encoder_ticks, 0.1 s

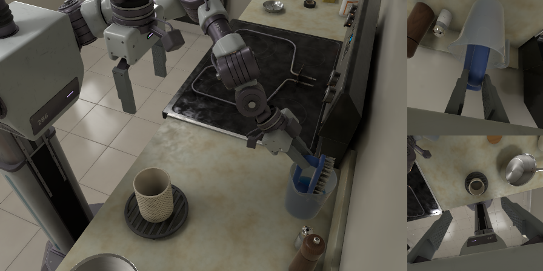R joints 157 0 -127 79 -77 71 155, 445 -41 456, 0 0 -100, 0 -100 0, 104. L joints 110 18 -124 79 -42 -19 -30, 771 137 189, 74 -1 -67, 2 100 0, 26. Torso joints 790. Camera 736 -448 853, -27 63 -73, 92 40 0
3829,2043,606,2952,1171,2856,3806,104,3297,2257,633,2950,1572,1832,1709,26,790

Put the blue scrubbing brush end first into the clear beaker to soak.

3829,2043,605,2951,1171,2856,3805,104,3268,2263,650,2947,1575,1808,1692,1,790
